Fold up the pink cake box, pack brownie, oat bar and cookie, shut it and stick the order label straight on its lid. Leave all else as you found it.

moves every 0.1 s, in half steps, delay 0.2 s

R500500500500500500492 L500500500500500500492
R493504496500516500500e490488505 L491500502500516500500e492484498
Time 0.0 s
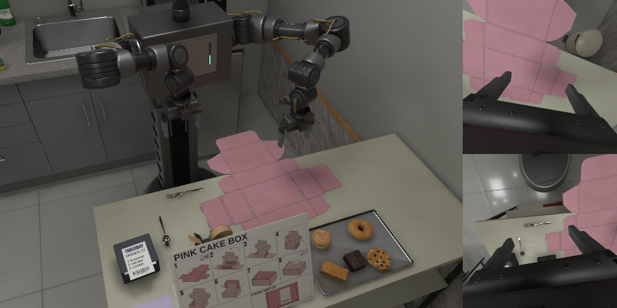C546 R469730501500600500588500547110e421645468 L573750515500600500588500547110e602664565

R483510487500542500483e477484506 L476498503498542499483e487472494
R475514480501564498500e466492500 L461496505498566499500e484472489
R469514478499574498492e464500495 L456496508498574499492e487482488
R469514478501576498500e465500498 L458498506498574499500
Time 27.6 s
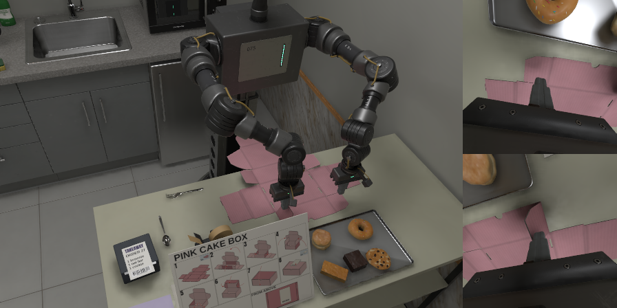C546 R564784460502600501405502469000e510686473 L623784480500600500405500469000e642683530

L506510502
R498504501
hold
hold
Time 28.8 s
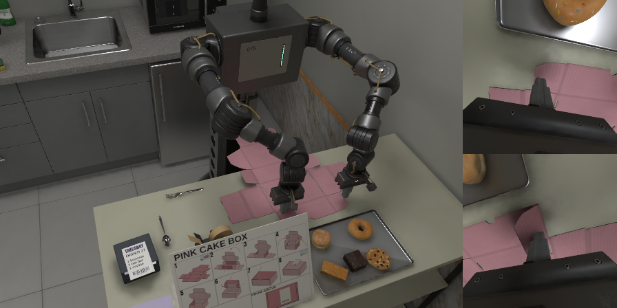C546 R563788460501600500405500469000e511688473 L625788481500600500405500469000e643686530

R520512504500492500500 L520508523500492500500
R536522507500484500500 L537520543500484500500
R535532508 L538532541
R522534504 L521538521
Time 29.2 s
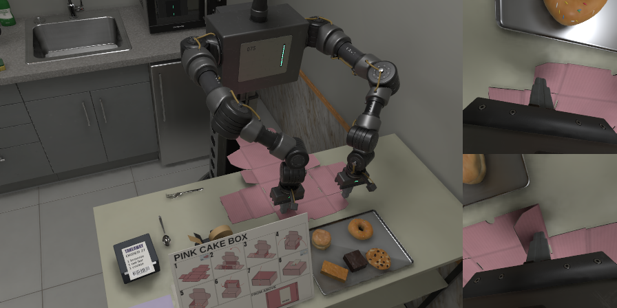C546 R565789460501600500406501466000e514690475 L627789483501600500406501466000e647687533

R504534501 L503532505500498500500
R495528496500500500500 L492522498
R495522496 L490510493
R493522496 L484510491
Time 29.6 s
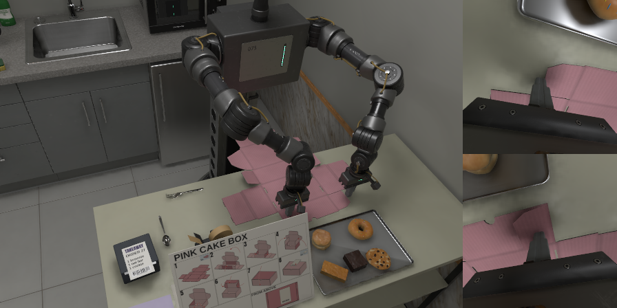C546 R569794461501600500408501462000e518693476 L631795487501600500408500461000e649690534

L480510490
L477508487
L477504487
L482500490499502504500
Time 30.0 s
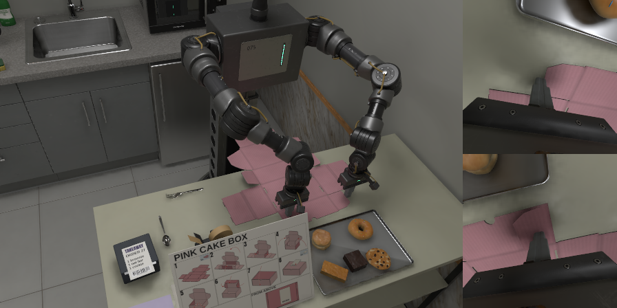C546 R569794461501600500408501462000e518693476 L630795487501600500408501461000e648691533

L492494493498502508500
L499488496496500513500e526488516
L499484496491500522500e545488532
R494522498 L497480495489500530500
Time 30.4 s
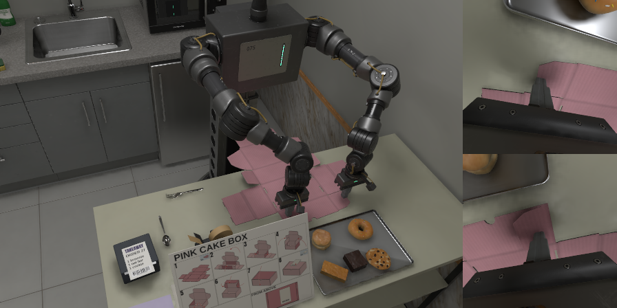C546 R569794461502600500408501462000e517693476 L627793486497600499407497462000e649690534

L492476493485500535500
L486474490484500539500
L481474488484500541500
L475476484483500543500
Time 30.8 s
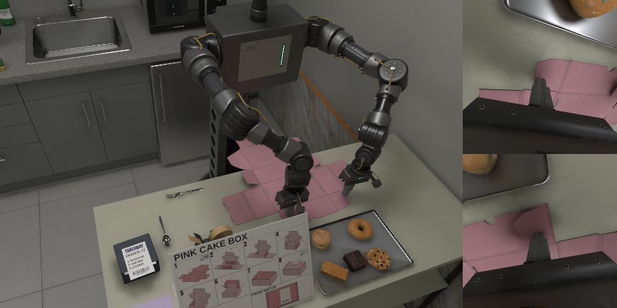C546 R569794461501600500408501462000e517693476 L626789485477597490411474463000e660690542

L468482482487500536500
L462490480491500524500
L454494478499500504500
L452498477507500483500
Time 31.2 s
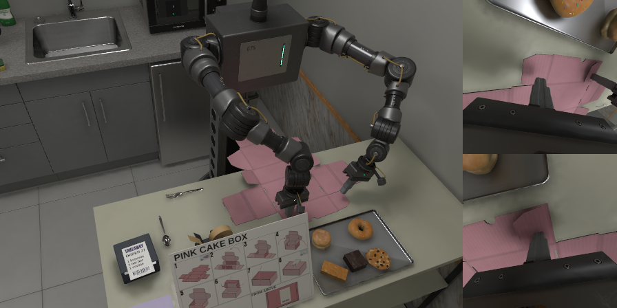C546 R569794461501600500408501462000e517693476 L620785483455588481419452467000e667694549

L449500474514500469500
L449506474515500465500
L454516478514500469500
L458524479511500476500
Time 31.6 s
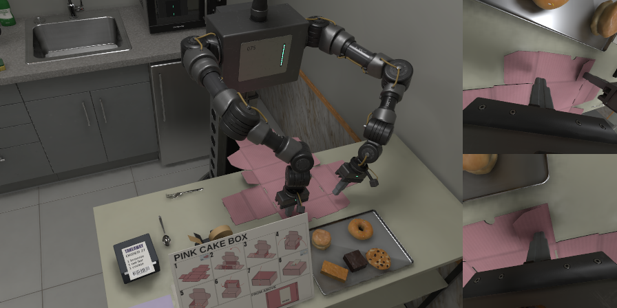C546 R569794461501600500408501462000e518693476 L611785479469594487413466464000e656691539

L468530482507498485500
L475534486505500491500
R494522498 L483536489
L486536492
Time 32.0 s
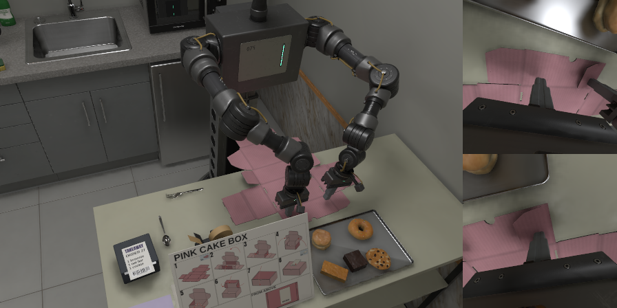C546 R569794461501600500408501462000e518693476 L605789476480598492410478462000e643692531

L494526492
L499512496501500498500
L503472497503500489500
R494520498 L502436499508500480500e466436480
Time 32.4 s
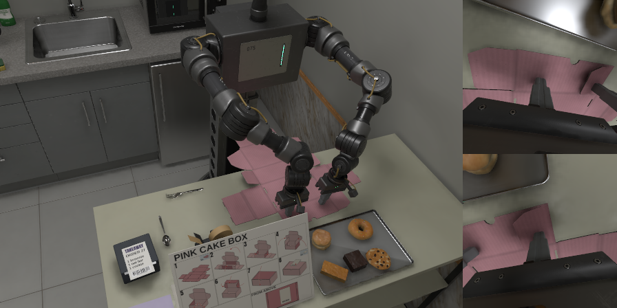C546 R569794461501600500408501462000e517693476 L603794475481598492409479463000e640695529

R492514498 L503412497511500472500e447414476
R491504502 L503412503513498470500e446416480
R481472521e481470488 L490442533
R465438546e458440481 L477472562505500491500
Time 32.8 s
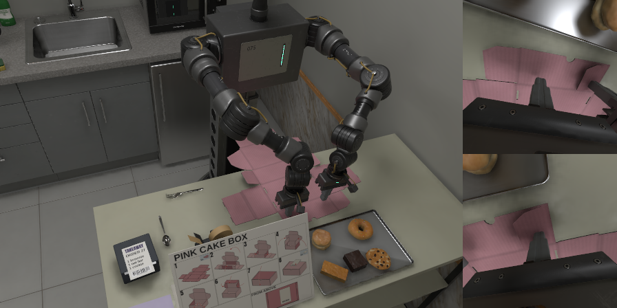C546 R569794461501600500408501462000e517693476 L603782476494600497408493462000e632683525

R452422571 L468496586
R438434588 L464500593
R421454589 L462502593
R408466577 L461504589
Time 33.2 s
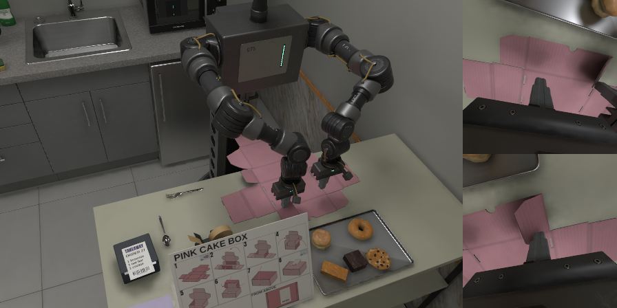C546 R562784470500600500408500462000e507683472 L599777487500600499408500462000e636678527

R395478558 L463506587
R384488545e407482485 L463506589
R378496539 L463514587
R382508540 L467526582
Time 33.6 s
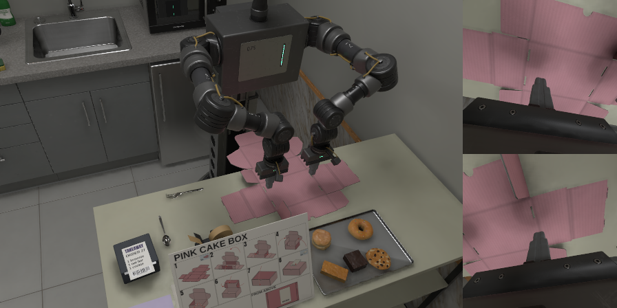C546 R542777484501600499408500462000e491679468 L591778506500600499408500462000e639679529

R407534547 L471544571
R439558551 L478552554
R469554541 L487544536
R489532524 L496528520
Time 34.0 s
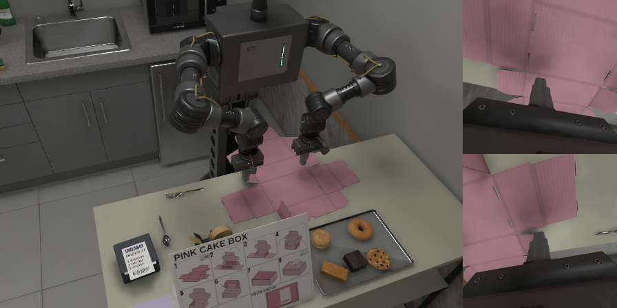C546 R525781492501600500407501462000e478683467 L586783518500600499408500462000e638685528

R497510510
hold
L498500499
hold
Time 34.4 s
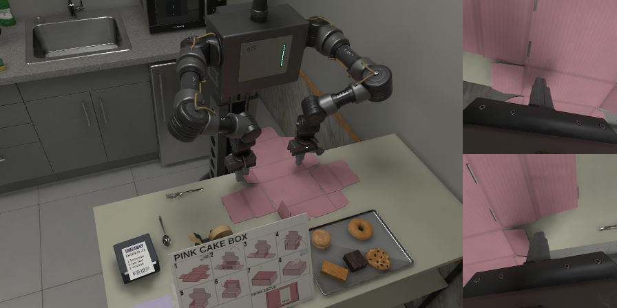C546 R523787496500600500408500462000e479687467 L585788522500600500408500462000e637688527

hold
R503514505500498500500 L499510510500498500500
R502530509500496500500 L499522518500496500500
R502542509 L497532516
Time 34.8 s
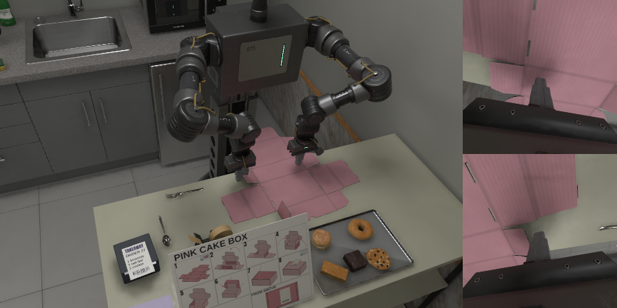C546 R523787496500600500408500462000e479688467 L585788522500600500408500462000e637689527

R499542502500498500500 L500534506
R500532500 L500532500500498500500
R500522500 L500526500
R507510504 L499516502
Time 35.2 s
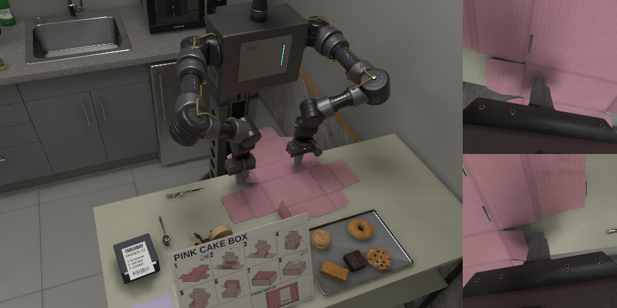C546 R523794497500600500408500460000e480694467 L585794524500600500408500460000e637694527

R500496500 L499506502500500500510
L500502500500500500505
hold
hold
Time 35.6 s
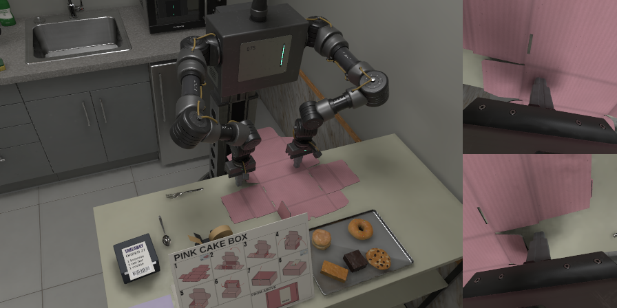C546 R523795497500600500408500460000e480695467 L584795524500600500408500460000e637695527

hold
hold
R500502500 L502502501
R500506500 L502504501
R506506502 L502506501
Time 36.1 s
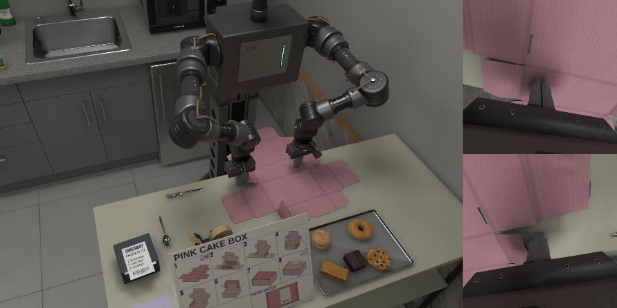C546 R523795497500600500408500460000e480695467 L585795524500600500408500460000e637695527

R513502506 L502510501
R517502507
R515502507
R510498503
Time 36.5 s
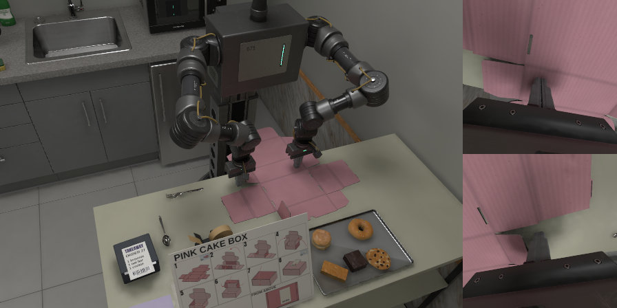C546 R524795498500600500408500460000e482695467 L585795524500600500408500460000e637695528

R506492502
R506486500502500494500
R506484500505500489500
R506482502510500480500
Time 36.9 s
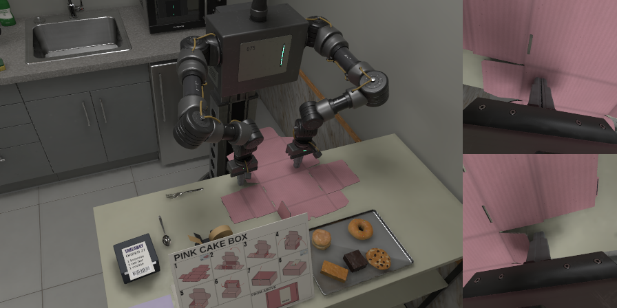C546 R525794498501600500408501460000e482695467 L585795524500600500408500460000e637695528

R505480504513500470500
R507476504515500465500
R513472504518500461500
R523472507519500458500
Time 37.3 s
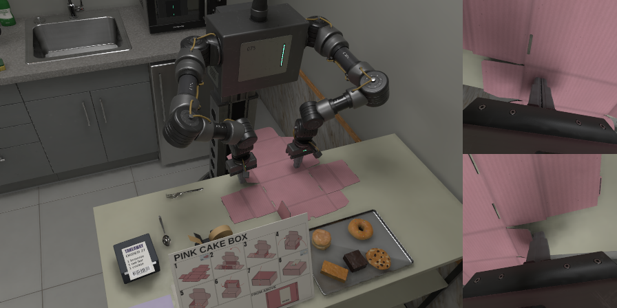C546 R526791499514599506409516461000e466695468 L585795524500600500408500460000e637695528

R528474511519500458500
R534480512515500465500e431522521
R539486516511500476500e474516509
R547492518501500496500e541500487
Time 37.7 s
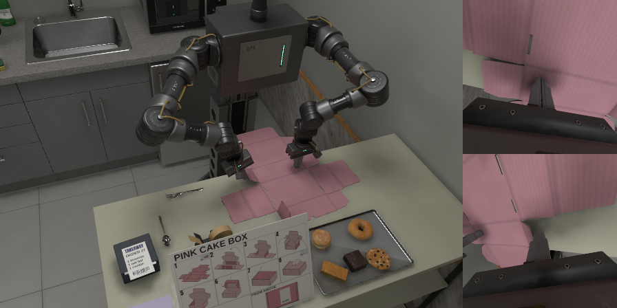C546 R531786501541589518418545464000e448699472 L585795524500600500408500460000e637695528

R550496521493500517500
R554500522486498531500
R552506522485500535500
R549514519486500531500
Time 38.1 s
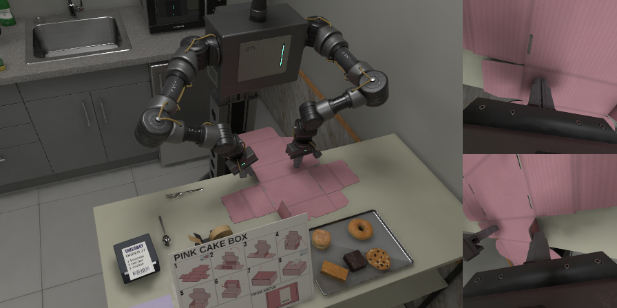C546 R538784504539590517417543464000e462697469 L585795524500600500408500460000e637695528

R543520517489500524500
R533528514491500516500
R526530510495500509500
R519534506
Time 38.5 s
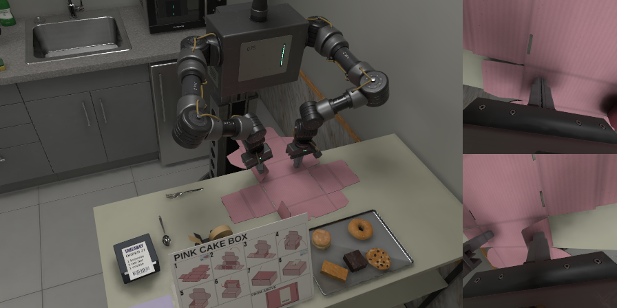C546 R547787508522597510411524461000e488695468 L585795524500600500408500460000e637695527

R513534504499500502500
R506526502
R502510501499500502500
R500474500497500511500e535464502
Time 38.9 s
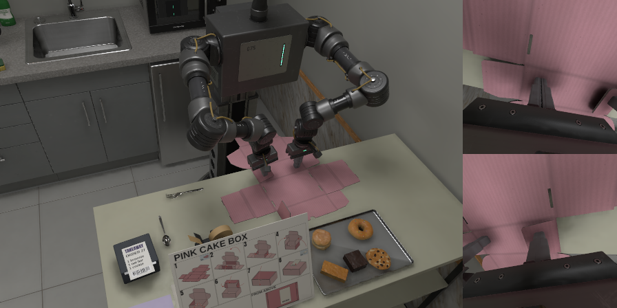C546 R550793509519598508410521461000e493699469 L585795524500600500408500460000e637695528

R498438499492500520500e566424509
R499408498488500528500e583392516 L502504501e500504500
R497408497488500528500e577396523 L502494501e501492498
R496444499492500520500 L502456501
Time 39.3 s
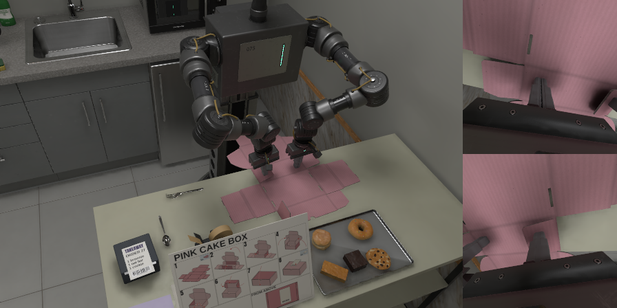C546 R550787509511599505409512460000e503689470 L585795524500600500408500460000e637695528

R496486499 L504414501
R496518499 L509388505
R496524499 L524394511
R500524500 L555428525
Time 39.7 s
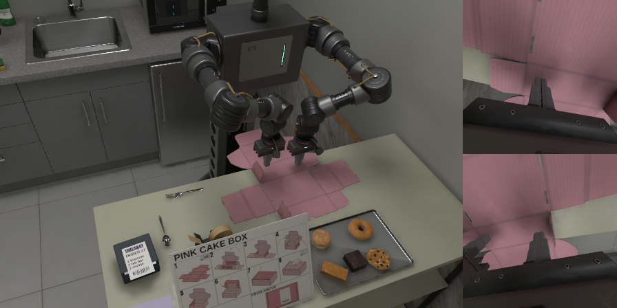C546 R550778509500600500408500460000e509682473 L585785524500600500408500460000e639684528

R502524501 L587470538
R504524501 L605508546
R502526501 L601530545e589518564
R500526500 L579556536
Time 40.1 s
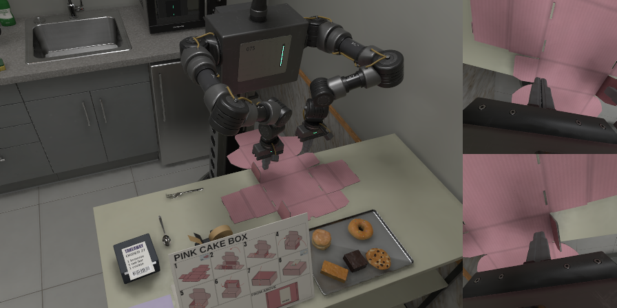C546 R549783508500600500408500460000e510686473 L599774530500600499408500460000e653677537

R498524499 L553572524
L529564515
L515536507
R500500500 L506512502
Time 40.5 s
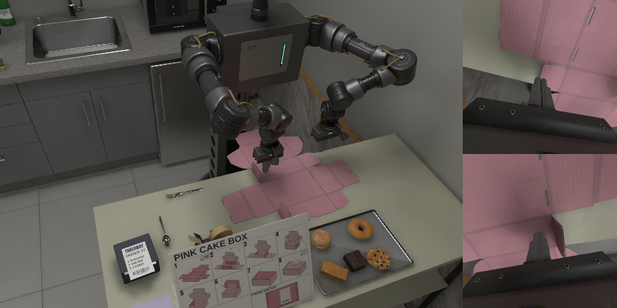C546 R549788508500600500408500460000e510689473 L611785536500600500408500460000e663686545

hold
hold
hold
hold
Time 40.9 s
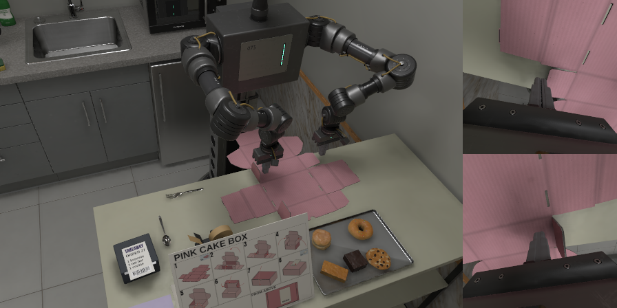C546 R549788508500600500408500460000e510689473 L611786536500600500408500460000e663687546

hold
hold
R501500502
L502498501
hold
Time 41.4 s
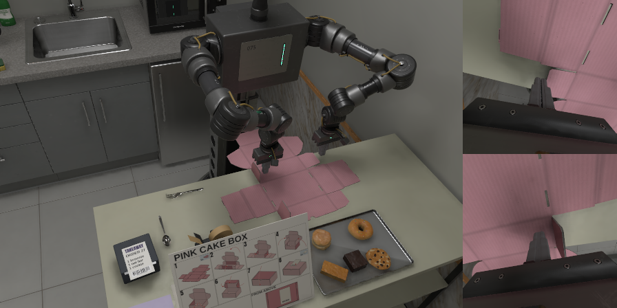C546 R549788508500600500408500460000e510689473 L611786536500600500408500460000e663687546

hold
hold
R502510501 L503514503
R504520501 L507530504
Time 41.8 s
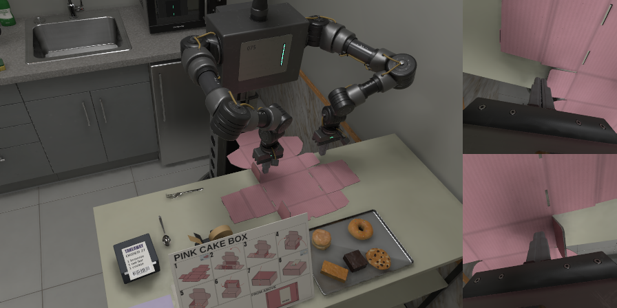C546 R550788509500600500408500460000e510689473 L612786536500600500408500460000e664687546

R504530501 L507540504
R504530501 L504540501
R500526500 L498532499
R498520501 L494522498
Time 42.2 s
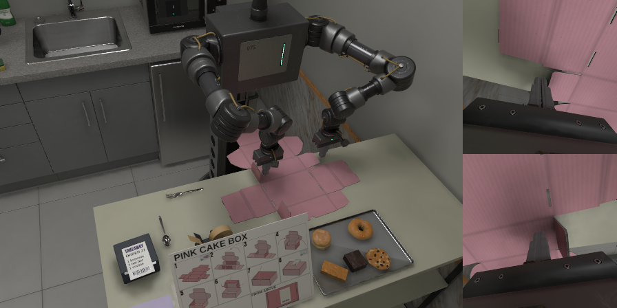C546 R550792509500600500408500460000e511693473 L613792536500600500408500460000e664693547

R498514499 L491510495
R500510500 L487504494
L485502493
L487500494
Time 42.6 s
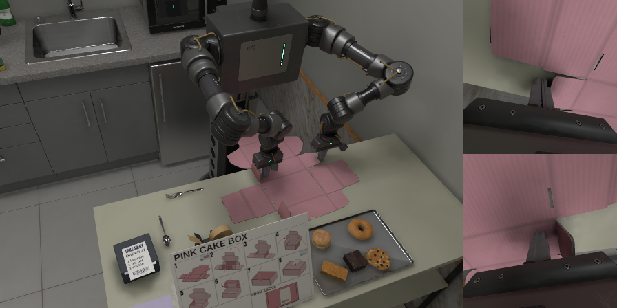C546 R550795509500600500408500460000e511695474 L611795536500600500408500460000e663695546

L493496496
L497492497
R500508500500500500500 L497486497498498506500
L495484496494500513500
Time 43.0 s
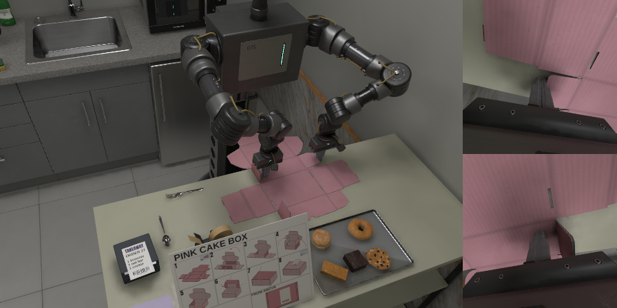C546 R550795509500600500408500460000e511695474 L610795535500600500408500460000e662695544

L495482496491500522500
L495480496487500530500
L491476495485500535500
L485472493482500539500
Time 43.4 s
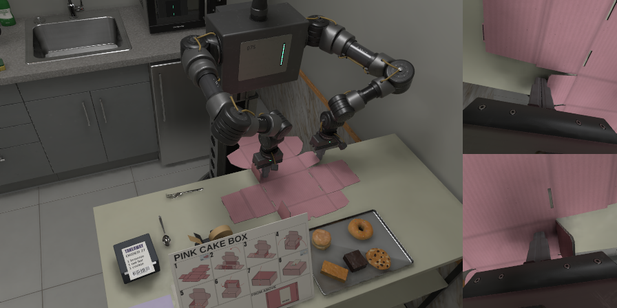C546 R550795509500600500408500460000e511695474 L609792535491600496409490460000e669695553

L480472492482500540500e561516597
L472474488481500542500e553522595
L467480484485500537500e532526568
L462486480488500526500e508522528
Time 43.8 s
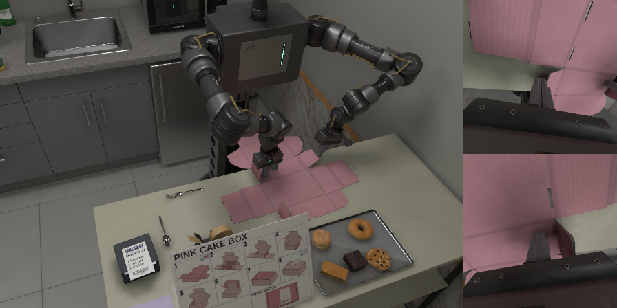C546 R550795509500600500408500460000e511696473 L605787533464592484416461463000e681698570

L456492479499498502500
L451496477508500481500
L449498476514500469500
L449504476514500467500
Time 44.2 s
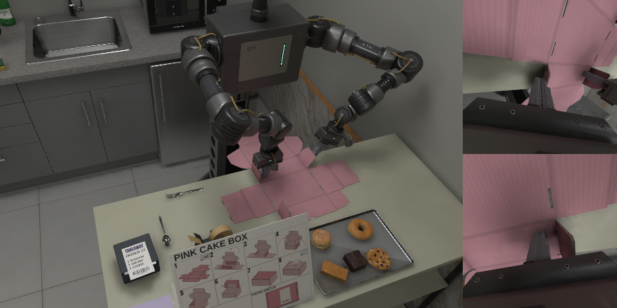C546 R550795509500600500408500460000e511695474 L599785531457588481419453464000e678699566

L454514478513500470500
L460522480511500476500
L469528484507500483500
L475530486503500489500
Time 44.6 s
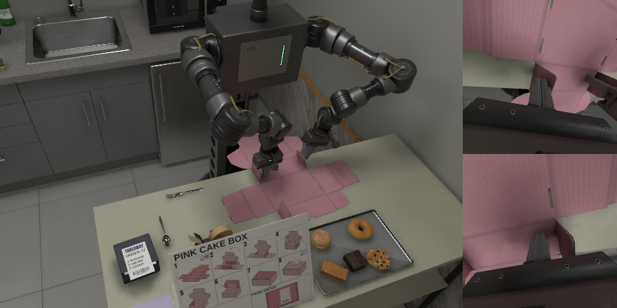C546 R550795509500600500408500460000e511695474 L589786526476597490412474461000e661695543

L482534490
L487534494
L495526496
L498508499502500499500
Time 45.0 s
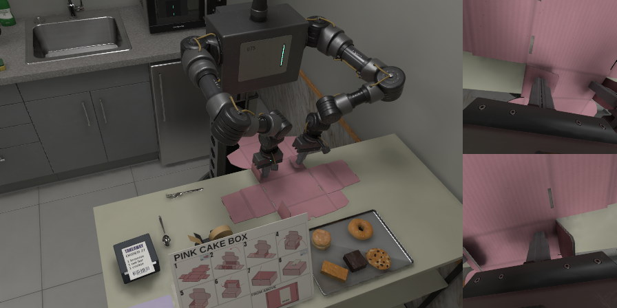C546 R550795509500600500408500460000e511695473 L585792524481598491410479461000e653698538

L502472501505500489500
L504438501510500480500e449424460
R500504500e498506499 L504408499512500472500e433392453
R501494496e502490501 L511406499512500472500e436390464
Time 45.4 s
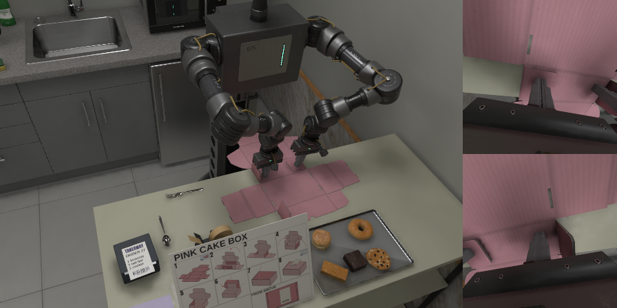C546 R550795509500600500408500460000e511695474 L585791524485599493410483460000e649694534

R510468482 L540422485508500480500
R522444463 L576446470
R534444441 L605476465
R541462427 L614494469
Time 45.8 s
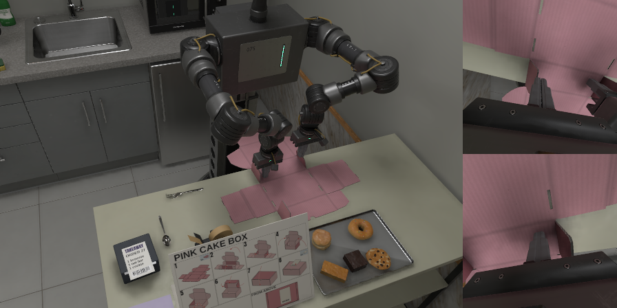C546 R551791507500600500408500460000e511690473 L589775522500600499408500460000e645677532

R542482416 L614506467
R539492411 L606510459
R538496409 L595516441
R539496411 L583520427e514510510
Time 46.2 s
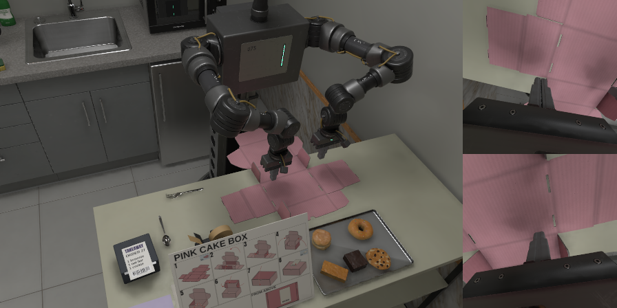C546 R558785493500600500408500460000e509686473 L610774516500600500408500460000e659676542

R541498412 L573528416e492512491
R540504414 L566534413
R535514417 L555548420
R530520428 L541556433
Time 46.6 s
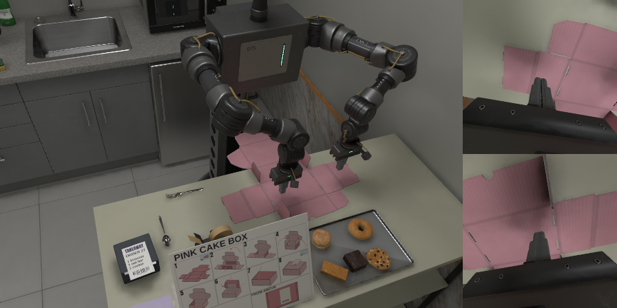C546 R567784474500600501408500460000e513686474 L627779500500600500408500460000e659679542

R519518449 L524546455
R511510472 L511528476
R503504489
hold
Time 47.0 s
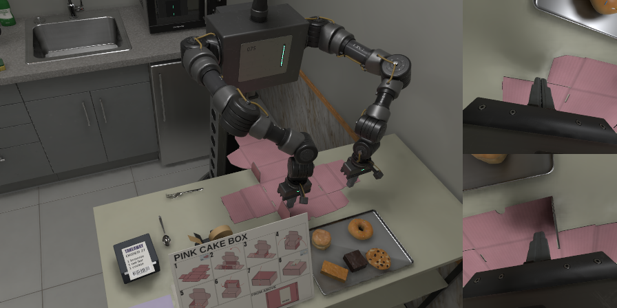C546 R571787464500600501408500460000e518689476 L633787491500600501408500460000e655686538

hold
L500500500
hold
R500506500 L498506499
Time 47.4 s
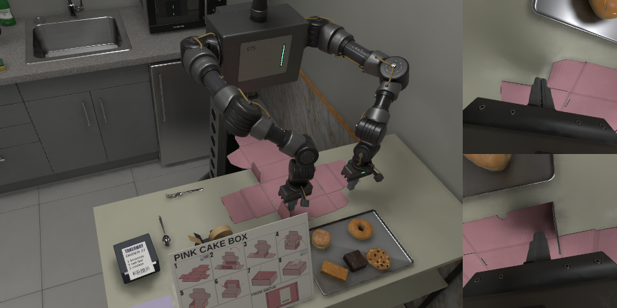C546 R571788463500600500408500460000e519689476 L633787491500600500408500460000e655686538

R496516499 L496514499
R496526499 L496526499
R496530499 L498534499500498500500
R500528500 L498534499
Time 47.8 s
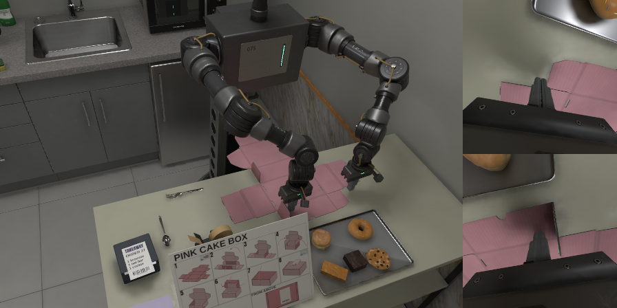C546 R571790463500600500408500460000e519691476 L633790490500600500408500460000e654688538

R499524502 L496528499
R500516500 L493516496
R500512500 L487508496
R500508500 L485502495
